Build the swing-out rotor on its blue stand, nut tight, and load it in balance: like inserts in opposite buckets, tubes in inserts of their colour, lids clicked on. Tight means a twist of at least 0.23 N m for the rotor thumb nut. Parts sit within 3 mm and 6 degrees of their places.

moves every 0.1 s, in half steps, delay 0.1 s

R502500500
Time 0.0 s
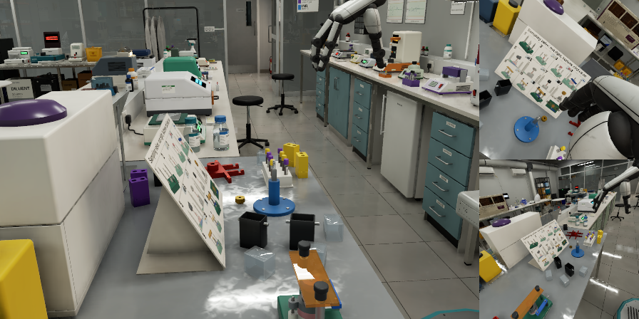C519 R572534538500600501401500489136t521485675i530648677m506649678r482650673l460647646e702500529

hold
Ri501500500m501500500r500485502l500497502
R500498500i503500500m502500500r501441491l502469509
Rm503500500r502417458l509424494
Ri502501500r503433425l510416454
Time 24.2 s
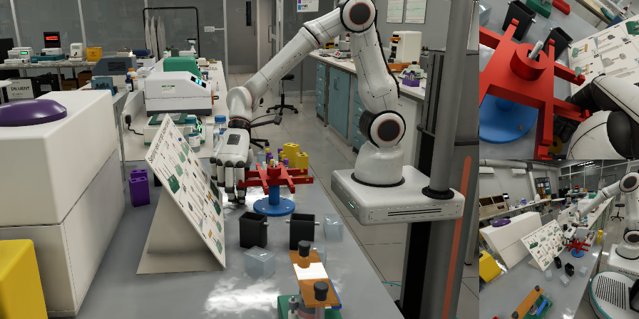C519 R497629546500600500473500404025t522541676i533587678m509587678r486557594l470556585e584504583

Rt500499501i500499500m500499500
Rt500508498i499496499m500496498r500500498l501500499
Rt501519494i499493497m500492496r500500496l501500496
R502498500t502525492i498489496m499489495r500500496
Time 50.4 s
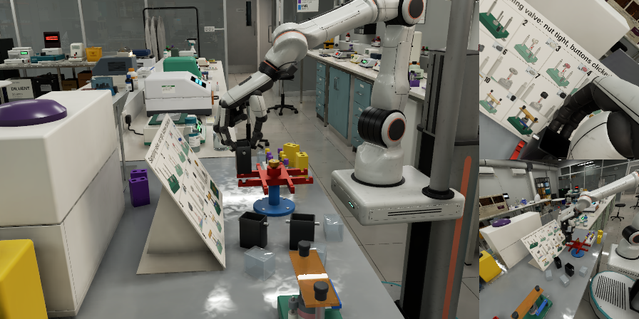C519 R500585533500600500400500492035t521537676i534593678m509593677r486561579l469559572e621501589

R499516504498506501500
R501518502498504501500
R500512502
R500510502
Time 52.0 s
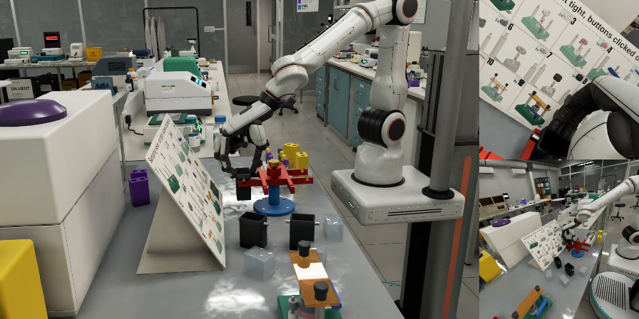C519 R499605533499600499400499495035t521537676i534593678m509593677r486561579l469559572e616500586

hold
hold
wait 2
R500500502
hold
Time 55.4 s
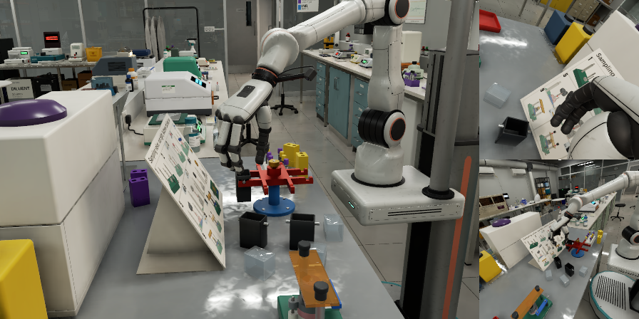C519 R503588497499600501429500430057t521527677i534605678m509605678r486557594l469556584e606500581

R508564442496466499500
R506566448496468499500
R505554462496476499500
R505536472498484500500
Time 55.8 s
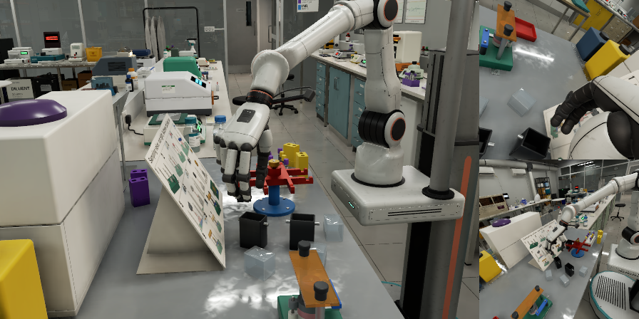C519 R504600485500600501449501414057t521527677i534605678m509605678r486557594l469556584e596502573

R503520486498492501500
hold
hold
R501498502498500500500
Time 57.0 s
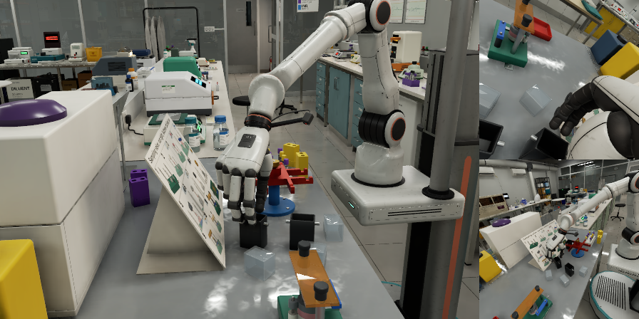C519 R505613481500600500455500411046t521533677i534599678m509601678r486557594l469556584e590504568

Rt500504500i500494500m500496500
Rt500505500i499500500m500496501
Rt500499500m500496501
Rt500502499i500497499m500500499
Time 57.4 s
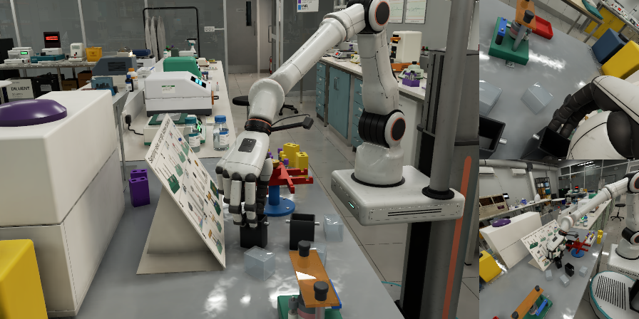C519 R505615481500600500455500411038t521536677i534595679m509596678r486557594l469556584e590504568

Rt501508498i500493499m500497498r500501498l501500499
Rt501516496i499491498m500495497r500500496l501501496
R501492502t502520496i498490498m500492498r500500496
R503474505500498500500r500500496l501501496
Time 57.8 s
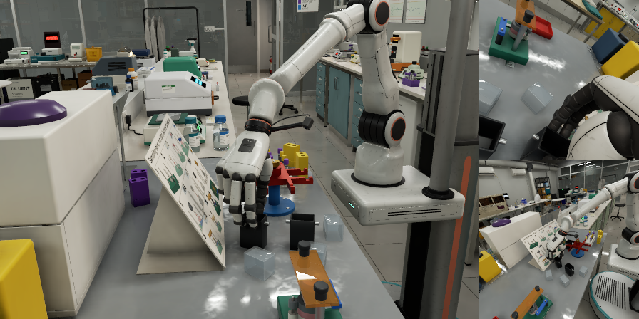C519 R505615481500600500455500411036t521537676i534593678m509595677r486557592l470556583e590504568

R504450507t502518496i499489497r500500496l501501497
R508426516500494500500m499492497r500500496l500501497
R513410524500488500500r500501496l500501497
R517400531500486500500r500501496l500501497
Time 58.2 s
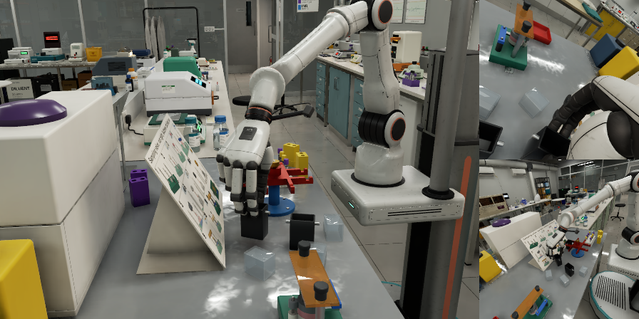C519 R506606482500600500457500410035t521538677i534593678m509595678r486557587l470557578e593503571

R518400535500484498500
R524408545500480498500r499501496l500501497
R530424555500474498500
R537454567500468498500
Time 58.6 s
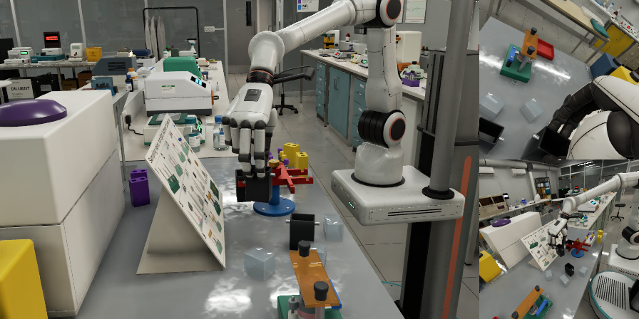C519 R511584491499600499471499404035t521538677i534593678m509595678r486558581l469559574e603500579

R540486573502466499500r500502499l500500499
R539512575503466497500
R537522569501468496500
R530524555501474496500r499502499
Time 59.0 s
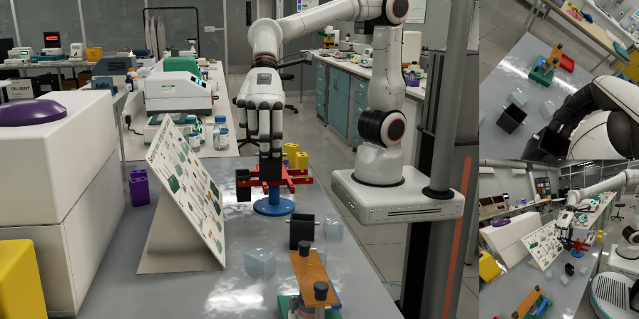C519 R519582506498600499495499400035t521538677i534593678m509595678r486560580l469559573e609500583

R522520538503482497500
R511512521503490497500
hold
hold
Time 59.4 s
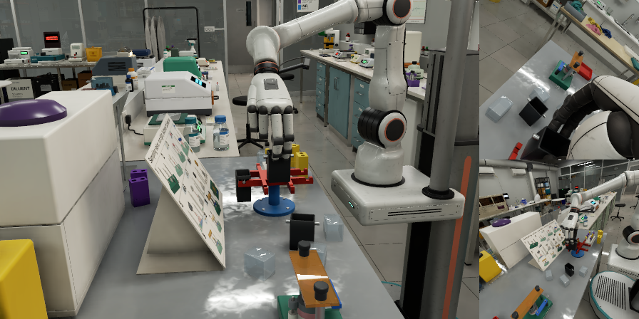C519 R523585513499600499506499400035t521538677i534593678m509595678r485561579l469559572e610500583

R501498502502500499500
R501498502
hold
R500500502
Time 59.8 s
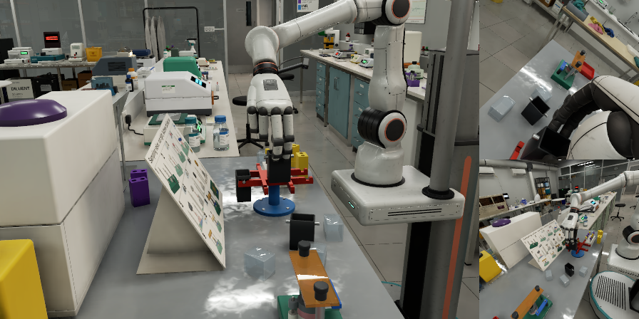C519 R523585513500600500506500400035t521538677i534593678m509595678r485561579l469559572e609500583

R500508502500504500500
R500516502498506500500
R501518502498504500500
R501514502
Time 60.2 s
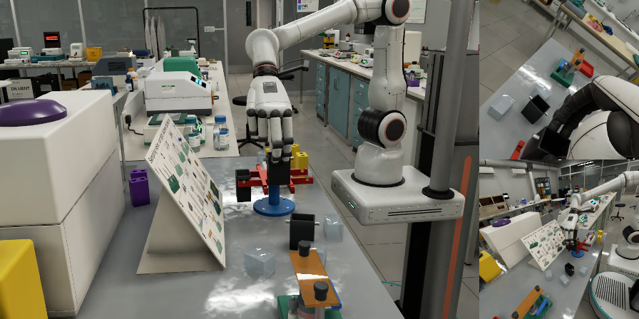C519 R523587513501600500504500400035t521538677i534593678m509595678r485561579l469559572e609500583

R501512502
R500510502
hold
hold
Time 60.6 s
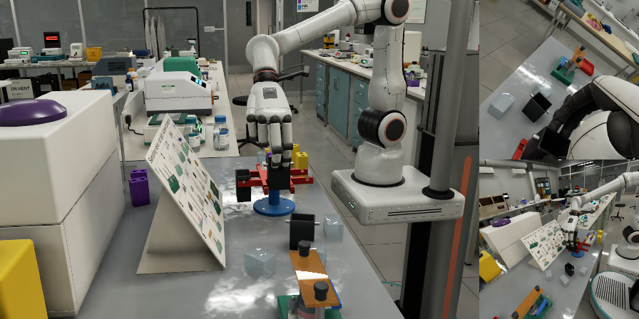C519 R523591513501600499504499400035t521538677i534593678m509595678r485561579l469559572e608500583

hold
R502520500
R501542502
R501558502
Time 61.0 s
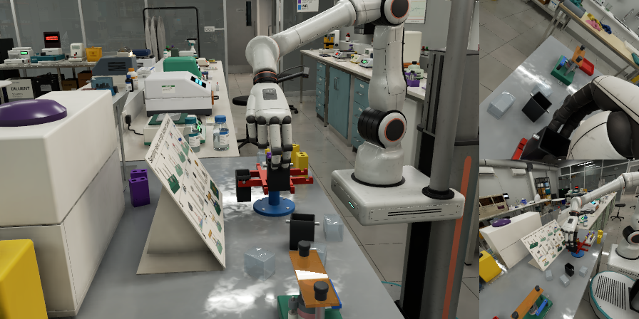C519 R523592513501600499504499400035t521538677i534593678m509595678r485561579l469559572e608500583

R500556502
R501546502
R501528502
R501512502
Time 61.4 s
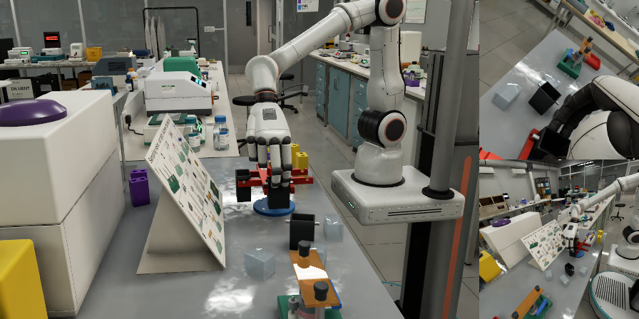C519 R523605513501600500504500400035t521538677i534593678m509595678r485561579l469559572e603500581

Rt503518496i498489497
hold
hold
Rt501509498i499494499m500496499
Rt500500499i501500500m500499500
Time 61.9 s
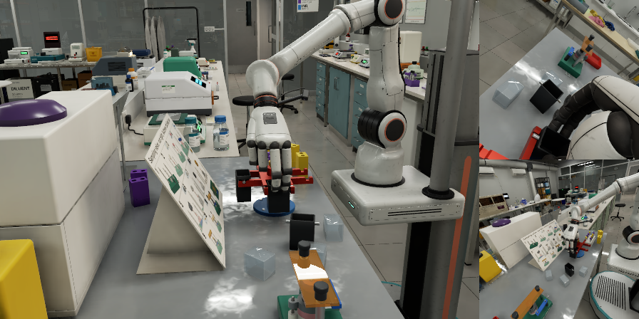C519 R523606513501600499504499400035t521538677i534593678m509595678r485561579l469559572e603500581

R500496502t500499500i500501500m500501500
Rt500499500i500501500m500502500
R501498502t500498500i500502499m500502499
Rt500498500i500503500m500503500
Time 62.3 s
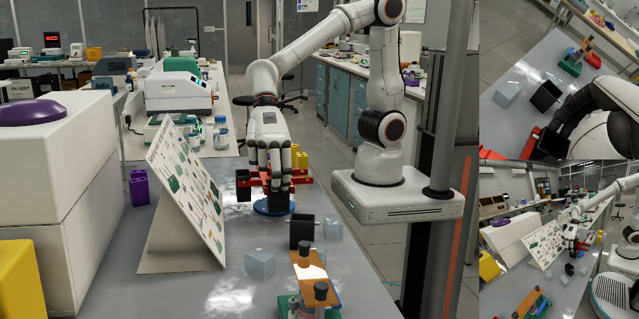C519 R523606513501600499504499400040t521535677i534596679m509597678r485561579l469559572e603500581

Rt500495500i500507500m500505500r500498505l501498503
Rt500497500i500505500m500503500l501496505
Rr500497509l501498507
Rr500499506l501499505
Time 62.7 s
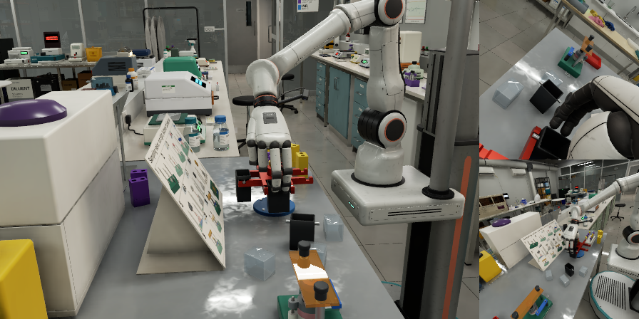C519 R523606513501600499504499400048t521532677i534601678m509601678r486559584l469556577e604500581

Rr500500505
Rr500500503l501500502
Rr500500503l501500502
R500492502t500496500i500504500m500505500r500500503l500500503
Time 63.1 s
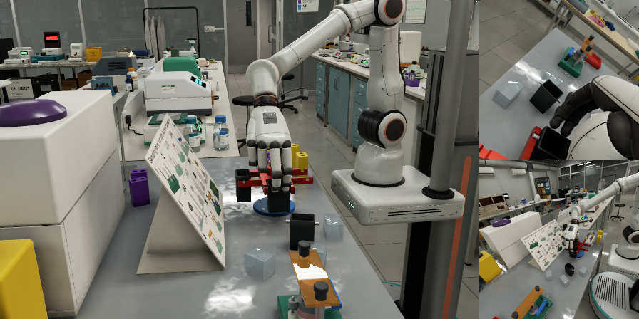C519 R523606513501600499504499400049t521531677i534602678m509601677r486558591l470556581e604500581

R500474500r500499502
R503454495500502500500l500500502
R509440480500506500500r500499501l501500501
R516450459500508500500
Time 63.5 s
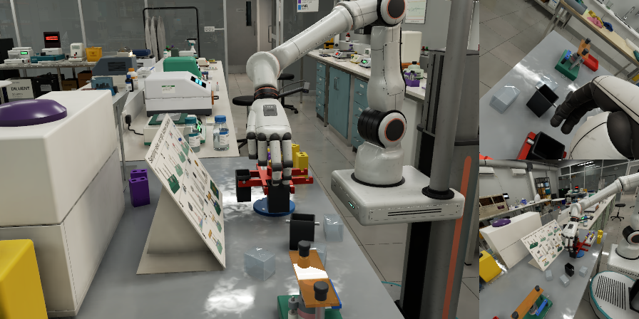C519 R523598511501600499501499400057t521528677i534605678m509606678r486557594l469556584e607500582

R524484434500512500500
R527516420500514500500
R529528414500516500500
R528528416500516502500
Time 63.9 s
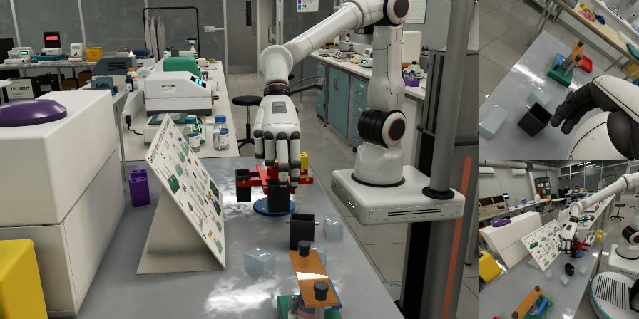C519 R528598495501600501491501400057t521528677i534605678m509606678r486557594l470556584e607500581

R528530425498514501500
R524530436496512501500
R518526453495510503500
R511518470
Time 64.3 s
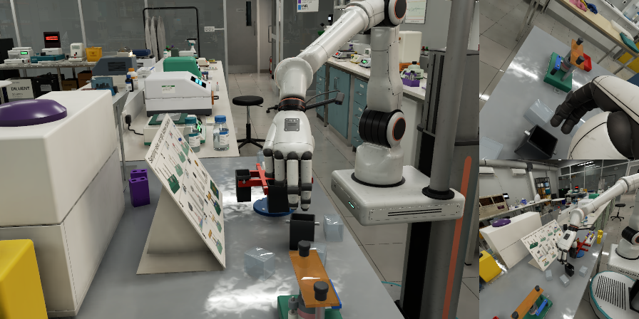C519 R533604481501600501483501401057t521528677i534606678m509606678r486557594l470556584e604500578

R507506489498502501500
R502500500
hold
R500500502
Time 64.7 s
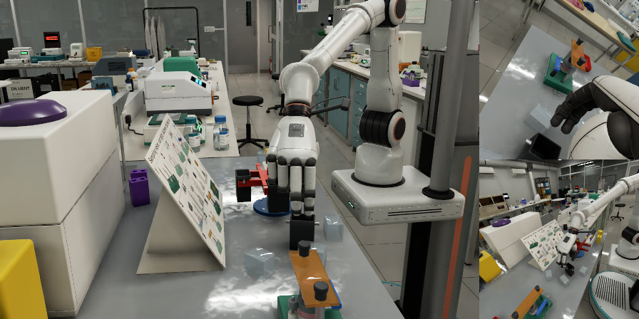C519 R534606478500600500481500402057t521528677i534605678m509606678r486557594l470556584e604501577

R500506502t500505500i500495500m500496500
R500520502498502500500i500494500
R501532502498504500500t500505500i500494500m500496500
R501536502t500504500i500494500m500496500
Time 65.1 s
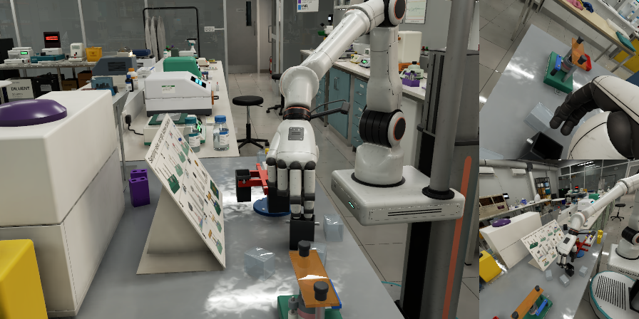C519 R534610478500600500480500402047t521533677i534600678m509602677r486557594l470556584e603501576

R501528502t500504500i500494500m500496500
R501518502t500504500i500494500m500496501
R501510502t500504500i500494500m500496501
Rt500499500i499499500m500495500
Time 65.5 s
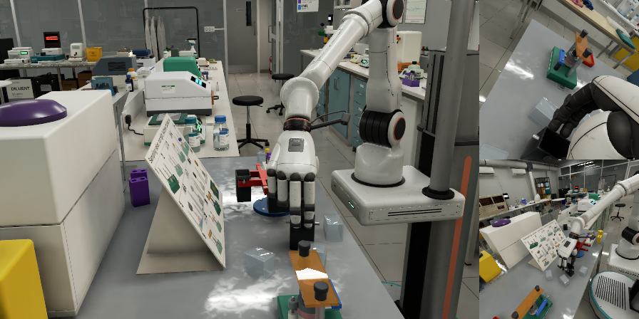C519 R534615478500600500480500402038t521536677i534594679m509597678r486557594l470556584e601501574

Rm500494500
Rt500503499i499496499m500499499
Rt501511498i500493498m500498498r500500498l500500498
R500498502t501517497i499491498m500495498r500500496l501500496
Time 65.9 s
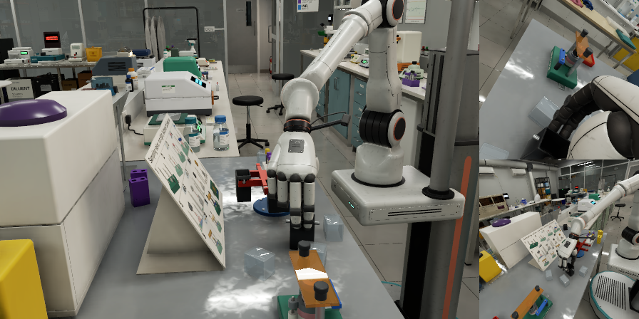C519 R534615478500600500480500402037t521535677i533593678m509594678r486557594l470556584e601501574

R500496502t502520495i499490497m500492497r500500496
R499486504500502500500t502519496r500500496l501501496
R500464508500506500500i499489497r500500496l501501496
R499438514500514500500r500501496
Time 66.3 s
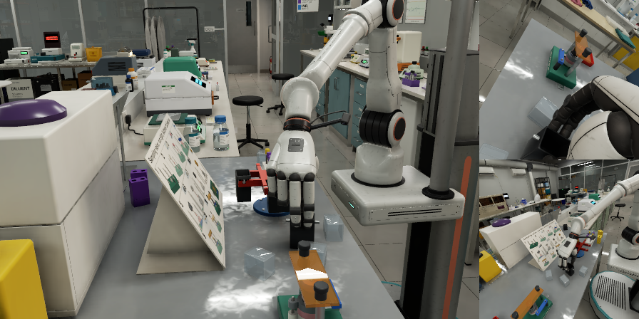C519 R534613479500600500479500402035t521537677i534592678m509594677r486557589l470556579e601501575

R496418526500524500500r500501496l500501497
R496410534502534500500r500501496l500501497
R495410538502538500500
R493412537502538500500r500501497l500501497
